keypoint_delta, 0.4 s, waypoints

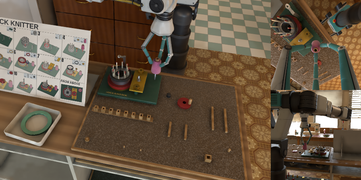R 116 651 787, -1 100 0, 99 1 15, 35, tips 0 -24 199, 20 12 199, -20 12 199. Base. Camera 1583, 3 72 69, 100 -4 0

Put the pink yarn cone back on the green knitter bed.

R501509500513499503484499498t500511497i487491496m514491496
